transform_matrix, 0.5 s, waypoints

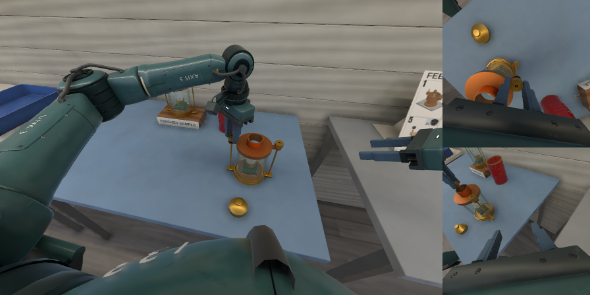R 485 -298 194, 49 58 -65, 76 -65 0, 63. L 491 70 167, 0 0 -100, 66 75 0, 25. Base. Head 13 44. Camera 109 18 487, 70 16 -70, 22 -98 0
right matrix: 0.416 0.764 0.494 0.485 0.495 -0.646 0.581 -0.298 0.763 0.002 -0.647 0.194; gripper: 0.063
left matrix: -0.748 0.664 0.000 0.491 0.663 0.748 0.005 0.070 0.003 0.003 -1.000 0.167; gripper: 0.025
base: 0.000 0.000 0.000
head: 0.223 0.769

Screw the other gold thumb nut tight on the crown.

right matrix: 0.416 0.764 0.494 0.485 0.495 -0.646 0.581 -0.298 0.762 0.002 -0.647 0.193
left matrix: -0.931 -0.365 -0.005 0.490 -0.365 0.931 0.005 0.070 0.003 0.007 -1.000 0.164; gripper: 0.040
